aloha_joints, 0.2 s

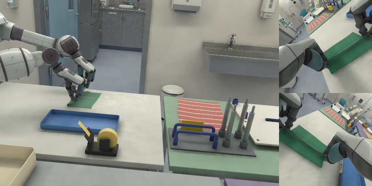R joints 111 54 -71 96 62 -67 36, 865 -287 869, -1 1 -100, 99 13 -1, 0, tips 21 48 154, 25 64 155, 9 56 79. L joints 108 17 -67 89 41 -88 57, 862 -86 868, -1 0 -100, -100 8 1, 0, tips 22 -47 154, 25 -65 155, 9 -56 79. Torso joints 292. Base. Camera 1314 -1518 1459, -8 92 -39, 99 12 8
[1.893, 0.299, -1.172, 1.556, 0.719, -1.529, 1.001, 0.00, 0.022, -0.047, 0.154, 0.025, -0.065, 0.155, 0.009, -0.056, 0.079, 1.939, 0.947, -1.236, 1.684, 1.086, -1.174, 0.624, 0.00, 0.021, 0.048, 0.154, 0.025, 0.064, 0.155, 0.009, 0.056, 0.079, 0.292, 0.000, 0.000, 0.000]

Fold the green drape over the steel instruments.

[1.879, 0.295, -1.177, 1.531, 0.701, -1.500, 0.991, 0.00, 0.026, -0.087, 0.135, 0.033, -0.027, 0.135, 0.009, -0.056, 0.079, 1.923, 0.931, -1.240, 1.657, 1.065, -1.152, 0.619, 0.00, 0.026, 0.088, 0.134, 0.033, 0.026, 0.134, 0.009, 0.056, 0.079, 0.292, 0.000, 0.000, 0.000]
